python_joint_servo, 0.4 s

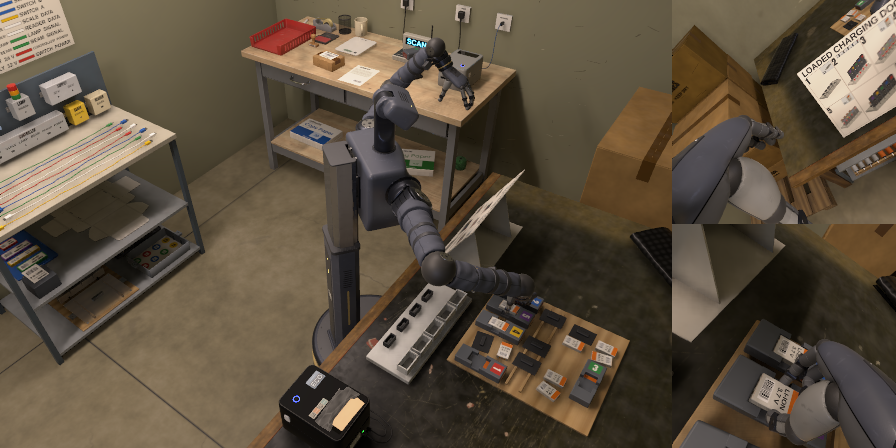R joints 49 105 -76 106 127 -44 -54, 340 -475 896, -16 6 -99, 79 60 -10, 18, tips 15 24 124, 15 70 125, 7 45 63, -10 43 56, -22 42 51. L joints 91 59 -38 109 107 -102 7, 420 250 1255, 0 0 -100, -65 76 0, 96, tips 15 12 123, 21 -106 124, 4 -106 125, -13 -107 122, -28 -104 102. Torso joints 693. Base. Camera -484 -1531 2362, 17 73 -66, 97 -26 -4
right.servo_j([0.851, 1.833, -1.332, 1.852, 2.221, -0.774, -0.936])
right.gripper.move(0.018)
right.move_thumb(0.015, 0.024, 0.124)
right.move_index(0.015, 0.070, 0.125)
right.move_middle(0.007, 0.045, 0.063)
right.move_ring(-0.010, 0.043, 0.056)
right.move_little(-0.022, 0.042, 0.051)
left.servo_j([1.581, 1.030, -0.655, 1.895, 1.861, -1.788, 0.123])
left.gripper.move(0.096)
left.move_thumb(0.015, 0.012, 0.123)
left.move_index(0.021, -0.106, 0.124)
left.move_middle(0.004, -0.106, 0.125)
left.move_ring(-0.013, -0.107, 0.122)
left.move_little(-0.028, -0.104, 0.102)
torso.move(0.693)
base.move(0.000, 0.000, 0.000)

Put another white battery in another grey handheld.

right.servo_j([0.893, 1.843, -1.426, 1.832, 2.362, -0.722, -1.107])
right.gripper.move(0.004)
right.move_thumb(0.016, 0.039, 0.120)
right.move_index(0.017, 0.054, 0.121)
right.move_little(-0.021, 0.042, 0.051)
